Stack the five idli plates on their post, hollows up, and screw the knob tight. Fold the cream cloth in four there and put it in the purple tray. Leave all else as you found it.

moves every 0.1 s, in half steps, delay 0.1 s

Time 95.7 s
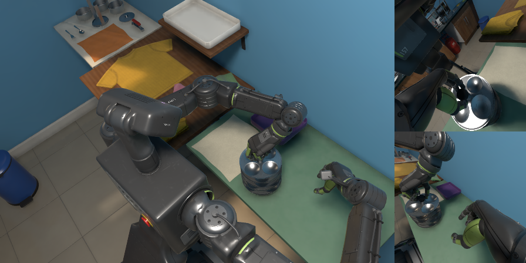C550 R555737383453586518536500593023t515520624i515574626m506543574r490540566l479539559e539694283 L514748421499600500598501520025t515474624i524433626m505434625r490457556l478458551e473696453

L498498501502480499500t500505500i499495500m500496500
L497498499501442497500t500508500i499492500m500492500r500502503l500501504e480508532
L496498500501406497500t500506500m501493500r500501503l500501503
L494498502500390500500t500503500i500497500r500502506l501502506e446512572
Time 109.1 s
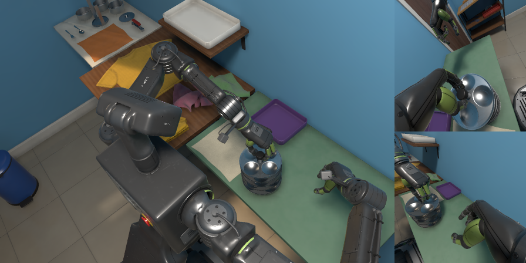C550 R555737383453586518536500593023t515520624i515574626m506543574r490540566l479539559e539694282 L514748421498600499417499555024t515473624i523434625m506435625r490457555l478458551e439683484

L494504499500608496500
L496504500501612494500
L496504500499604498500
L497504499498600501500
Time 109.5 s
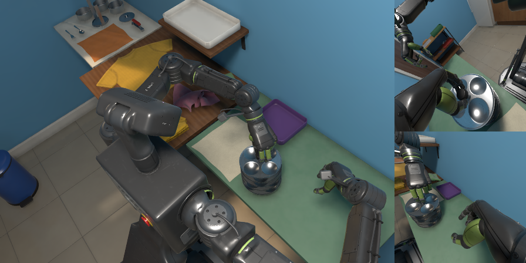C550 R555737383453586518536500593023t515520624i515574626m506543574r490540566l479539559e539694282 L514748421500600501477499597023t515473624i523434625m506435625r490457555l478458551e448696480

L498504501498598501500
L498504501500596500500
L498504501500596500500
L498502501501598502500t500477493i499512496
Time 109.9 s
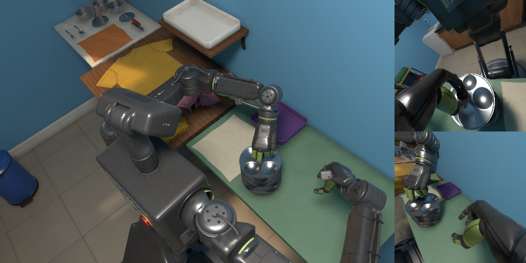C550 R555737383453586518536500593023t515520624i515574626m506543574r490540566l479539559e539694282 L514748421500600500547500588023t516473624i523434625m506435625r490457555l478458551e462700467

L498502501501598502500
L499504503500596500500
L499502503500590500500
L498502501503556501500
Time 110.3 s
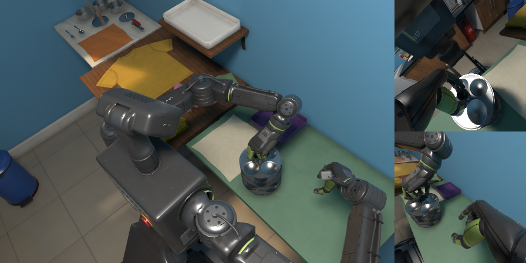C550 R555737383453586518536500593023t515520624i515574626m506543574r490540566l479539559e539694283 L514748421500600499594500535023t515473624i524434625m506435625r490457555l478458551e472698454

L498502501503520501500
hold
hold
L498496501t500483495i499510498m500509497
